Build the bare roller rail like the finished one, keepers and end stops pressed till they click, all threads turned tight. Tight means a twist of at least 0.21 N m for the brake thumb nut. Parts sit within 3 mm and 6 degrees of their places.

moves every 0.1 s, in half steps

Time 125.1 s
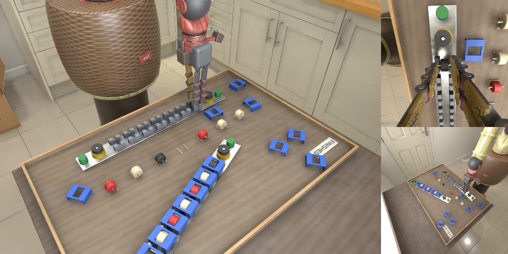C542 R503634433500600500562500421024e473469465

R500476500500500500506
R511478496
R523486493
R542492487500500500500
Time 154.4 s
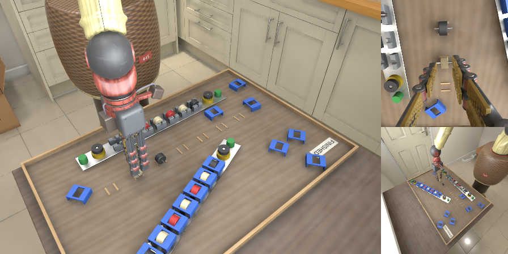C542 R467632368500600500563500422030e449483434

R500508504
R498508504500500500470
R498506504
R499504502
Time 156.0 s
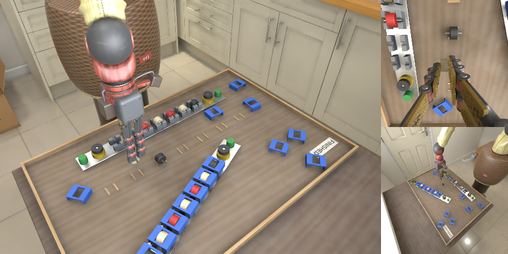C542 R465628375500600499564500423015e447476439

R476490597
R478494593
R481500577502502501500
R484502557
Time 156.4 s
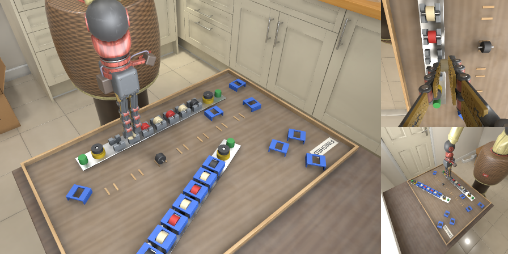C542 R460627394500600499562499422015e445469448

R490502535
R494500522
hold
hold
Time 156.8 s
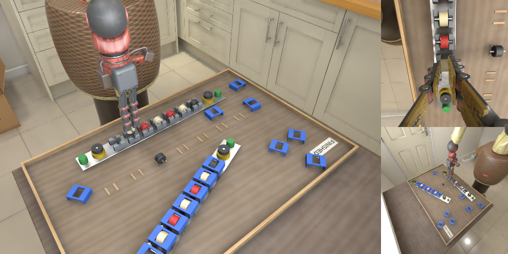C542 R459628399500600500562500422015e445468449

hold
R500500504
R501508503501502498500
R501518503
R499524502
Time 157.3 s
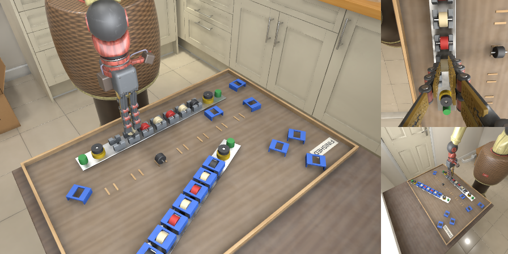C542 R459631399500600501561500421015e445470448

R499518502
R498508504
hold
hold
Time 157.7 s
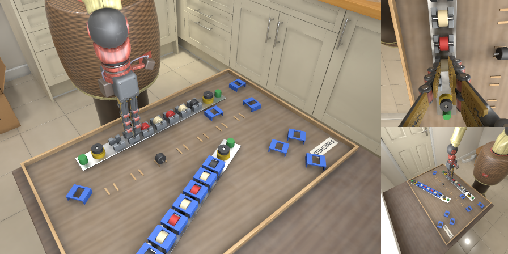C542 R459634399500600500562500421015e445472446

hold
R501498503
hold
hold
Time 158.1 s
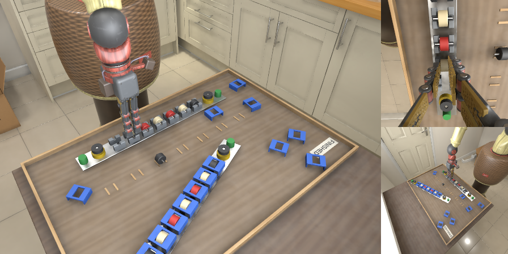C542 R459634399500600500562500421015e445472446

R499496502500500500510
R498496504500500500509
hold
hold
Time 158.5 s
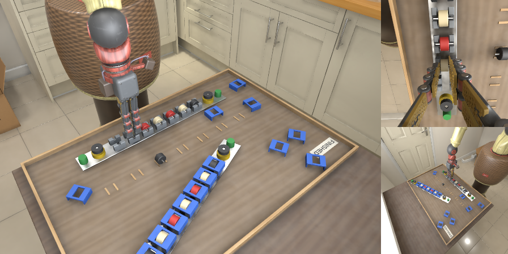C542 R459634399500600501562500421021e445472446

hold
hold
R501490503
R501480503
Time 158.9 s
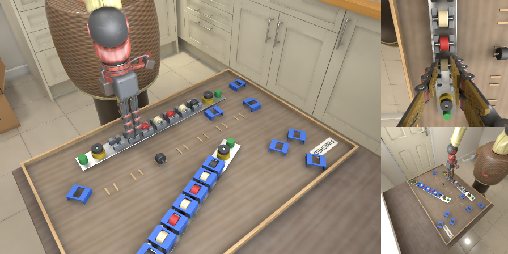C542 R459633399500600501562500421024e445472446

R506474496498500499506
R516480485
R532486469
R550492455
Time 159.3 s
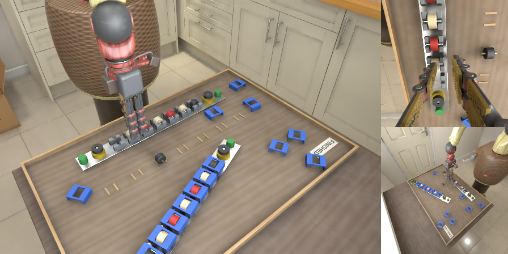C542 R464629394501600500561500421030e447470447

R562498445500498500500
R566504441
R558506448
R543506461
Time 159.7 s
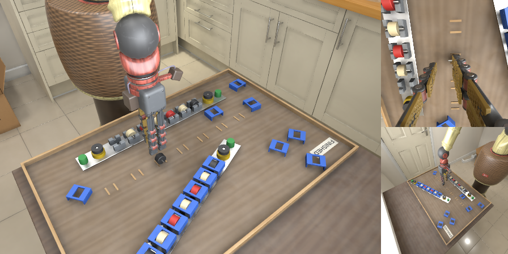C542 R477631382500600501562501422030e454477441

R527504475
R518502486
R509500495
hold
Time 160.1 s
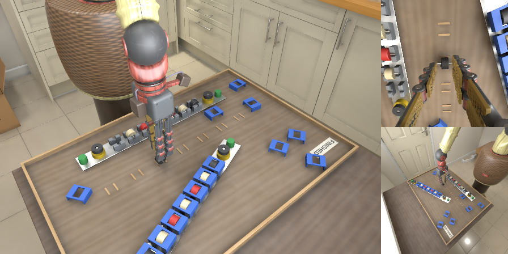C542 R481632379500600500562500422030e456480439

hold
hold
R499500502499498502500
R497502501
R499506502
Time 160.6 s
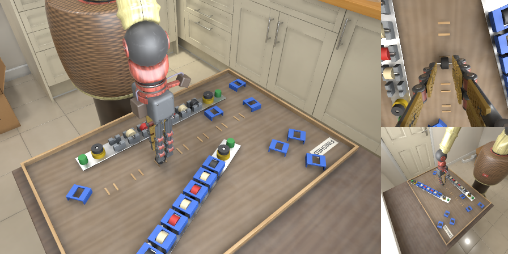C542 R481633379500600500563500422030e457481439

R499508502500500500470
R501508503
R501506503
hold
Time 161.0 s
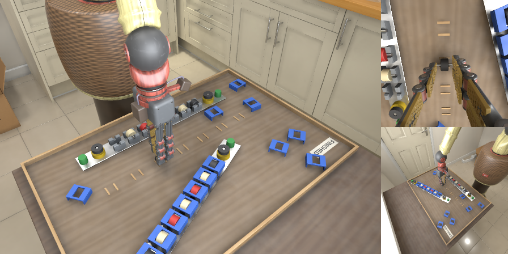C542 R481635379500600500563500422030e457482438

hold
hold
hold
hold
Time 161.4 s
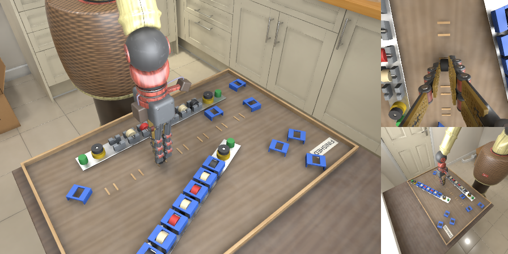C542 R481635379500600500563500422015e457482438

hold
R499484502
R496472505
R482464509
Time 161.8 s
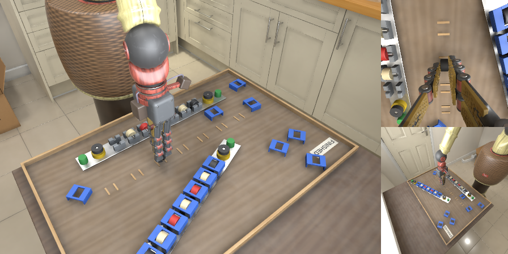C542 R481633379500600500563500422015e457481439

R464464520
R440470529
R422480538500502500500
R411490544
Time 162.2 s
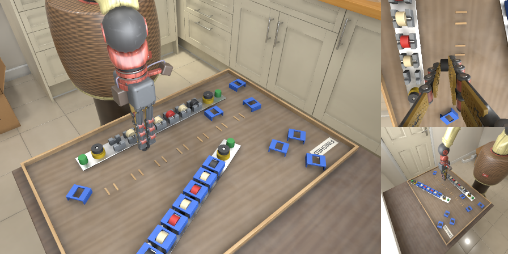C542 R469627384500600500562499422015e449473443

R411496544
R428498535
R450500527
R469502519
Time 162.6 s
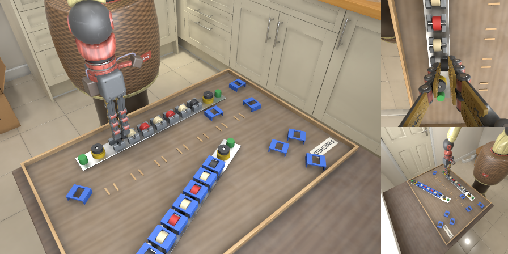C542 R453628392500600500562499422015e441470446

R481500511
hold
R496496503
hold
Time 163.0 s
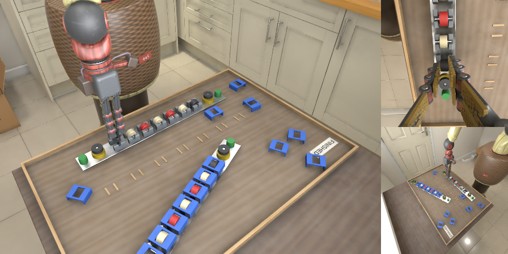C542 R450628393500600500562500422015e440469446

hold
R500502504500502500500
R501508503
R499518502
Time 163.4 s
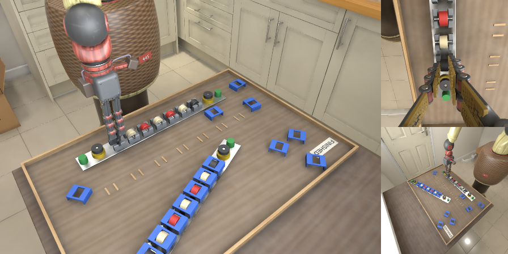C542 R450630392500600500562500421015e440470445

R499524502
R498520504
R500508504
hold
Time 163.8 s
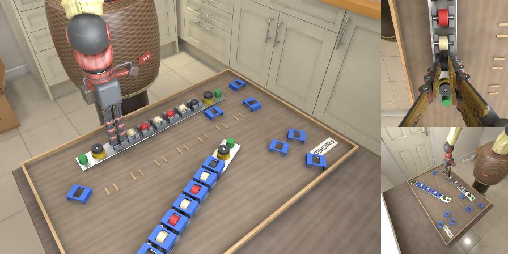C542 R450634393500600500562500421015e440473443

R499496502
R499496502
hold
R499496502500500500510
R501496503500500500509
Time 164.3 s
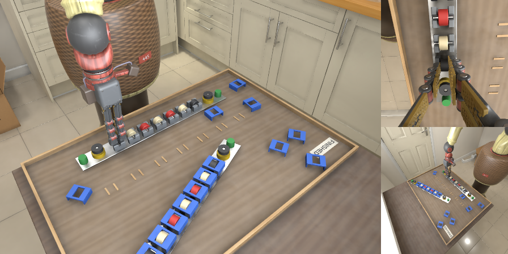C542 R450634393500600500562500421015e440473443

hold
hold
hold
hold
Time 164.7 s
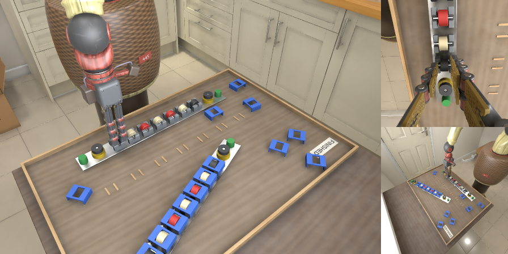C542 R450634393500600500562500421024e440473443

R499496502
R499486502
R497476501500498500535
R493476488498492499500
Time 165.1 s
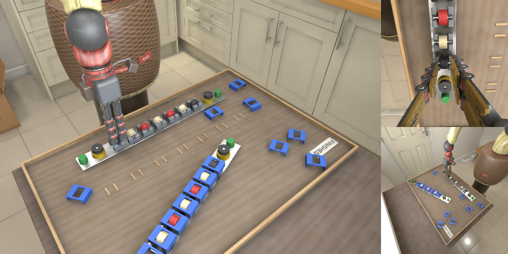C542 R450631392500600500563500422024e440472444

R487484472500484500500
R480490449501474498500
R473492425501466498500
R466494409500458500500
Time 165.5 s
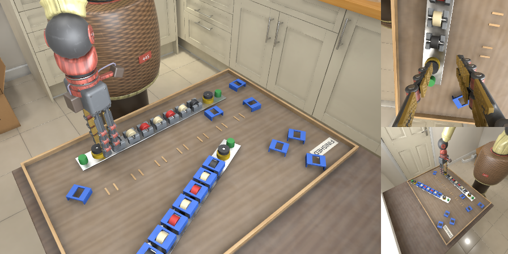C542 R445629379501600501578500437050e437474440

R461496400499454502500
R463502405497456501500
R468508418498460499500
R476510438498468499500
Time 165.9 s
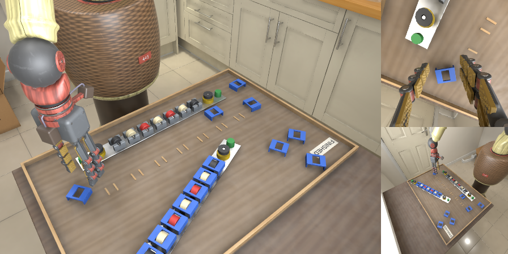C542 R437631359500600501594500465059e432483430

R482508454497476501500
R489506472497484501500
R493504488497492501500
R497498496
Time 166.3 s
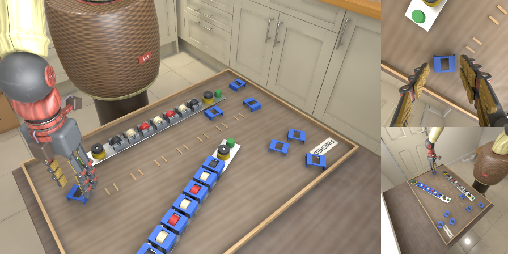C542 R435633353500600500597500475059e431488426

R500496500
hold
hold
R499506502
R498516504
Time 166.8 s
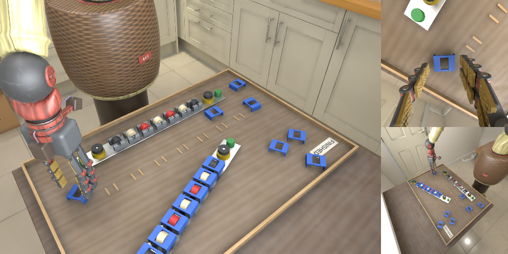C542 R435634352500600500597500474059e431489426

R498522504
R499520502500500500460
R501514503500500500460
R500508504498500499460
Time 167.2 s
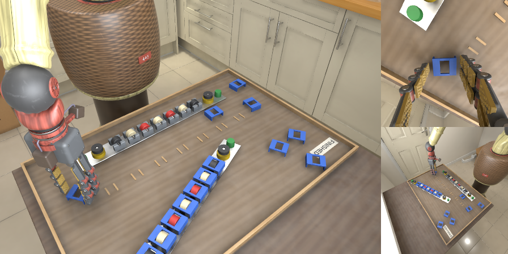C542 R435639352500600500597500474059e431492424

hold
hold
R498496504500500500460
R498498504500500500460
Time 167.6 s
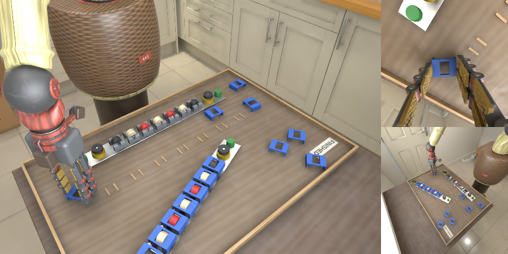C542 R435639352500600499597500474044e431492424

R501498503500500500490
R501498503500500500490
R501498503500500500490
hold
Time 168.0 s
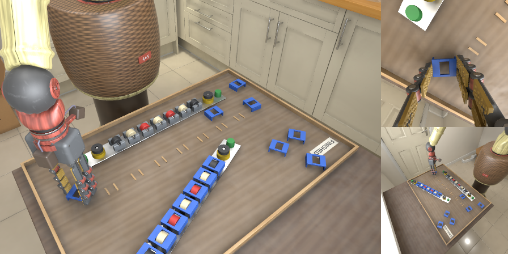C542 R435639352500600499597500474044e431492424

hold
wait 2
R498486504
R499474506
R505458518500508500500
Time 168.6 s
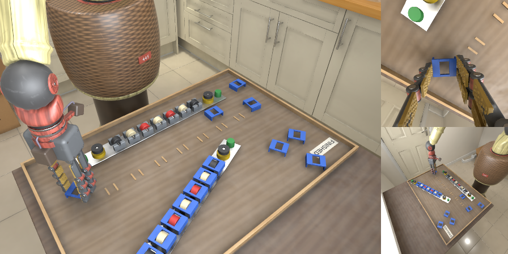C542 R435636353500600500596500474044e431491425

R512452535500516500500
R520458556500526500500
R527474579503534499500
R534486596503540499500
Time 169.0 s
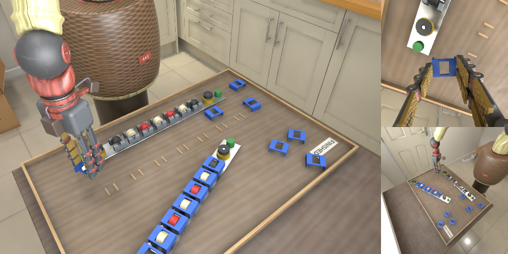C542 R440629366500600499589499454044e433480433

R537490604502544501500
R534494600502544501500
R530498590500540500500
R525502569501532498500
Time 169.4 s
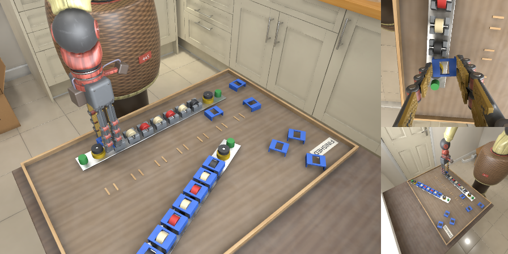C542 R448629387500600499570499429044e438472442

R516502550503524499500
R510500531503516499500
R506500520500510500500
R502498510500504500500
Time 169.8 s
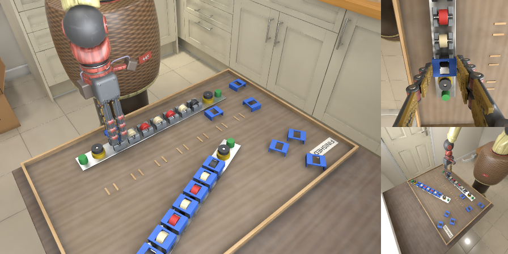C542 R450630392500600500562500421044e439471445

hold
hold
R501500503
R501506503
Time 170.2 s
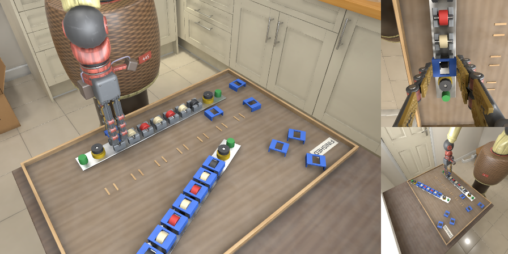C542 R450630392500600500562500421044e439471445

R501516503
R501524503
R500520504
R499512502
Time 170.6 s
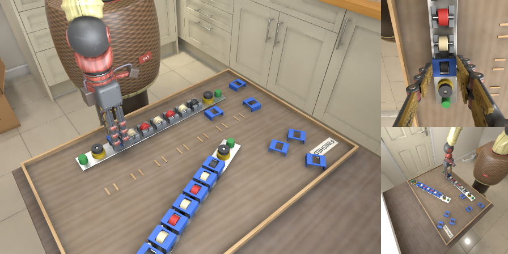C542 R450635392500600500562500421044e440474442

R499508502
R498508504
R498514504
R498520504
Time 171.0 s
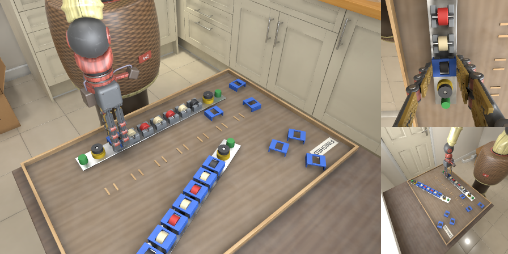C542 R450636392500600500562500421044e440475442

R500524504
R498526504
R499526502
hold
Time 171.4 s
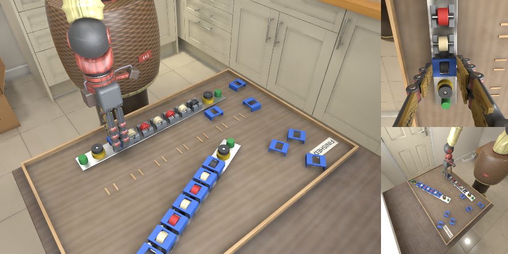C542 R450636392500600500562500421044e440476441

hold
R498516504
R498506504
R498498504
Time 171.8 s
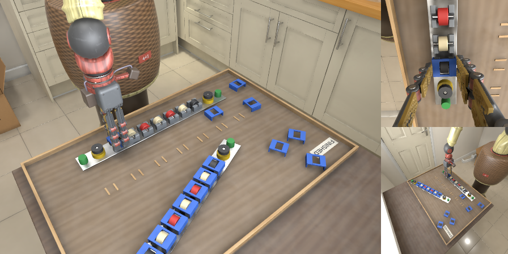C542 R450636392500600500562500422044e440475441

R498492504
hold
hold
R499490502500502500510
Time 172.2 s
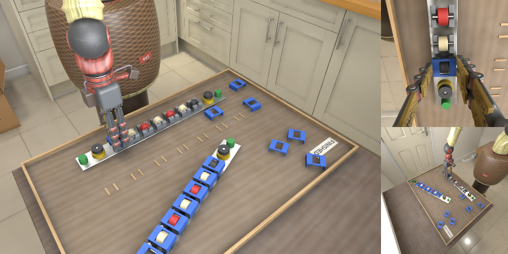C542 R450636392500600500562500421044e440475442

R499490502500502500509
hold
hold
R500496504
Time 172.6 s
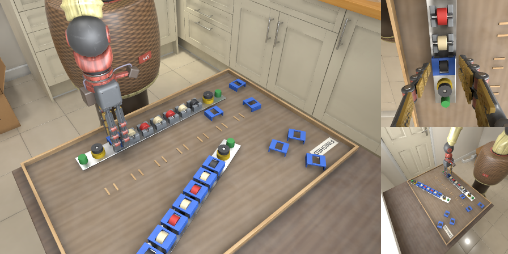C542 R450635392500600500561500421054e440474442

hold
R501490503
R499472502
R507466503500498500506
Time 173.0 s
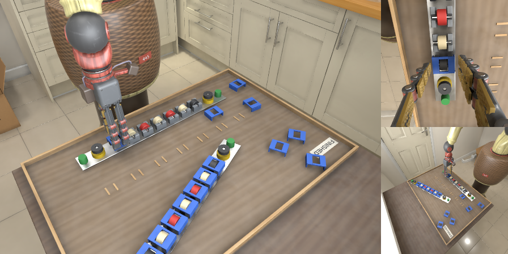C542 R450632392500600500561500421053e440473444

R522474504500496500500
R547486503500492500500
R572492499500490500500
R591494499500488500500
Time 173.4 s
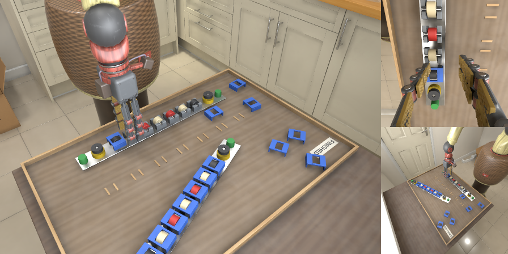C542 R460629392500600500565500424055e445471445

R607494498500486500500
R615494499501486498500
R617494500499486497500
R617496500499486497500
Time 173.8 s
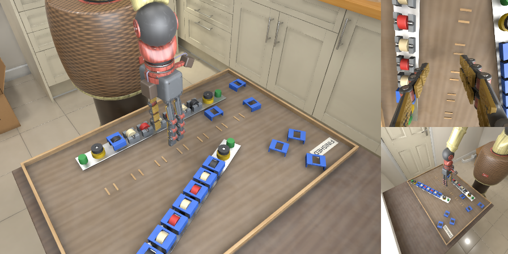C542 R488629391500600500574500432059e459474446

R618496498501486498500
R616496498501486498500
R617496496499484497500
R618496498499484497500
